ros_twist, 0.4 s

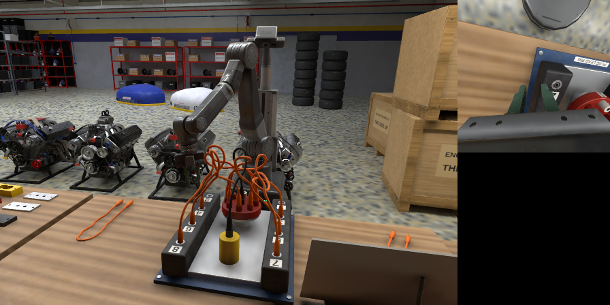R 429 -194 126, 12 17 -98, -31 94 12, 28. Base. Camera 1448 170 577, -93 -21 -29, -22 98 1

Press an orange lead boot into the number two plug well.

twist: {linear: {x: 0.012, y: -0.274, z: -0.071}, angular: {x: -0.24, y: 0.90, z: -0.24}}
gripper: {position: 0.031}
cmd_vel: {linear: {x: 0.000, y: 0.000}, angular: {z: 0.000}}
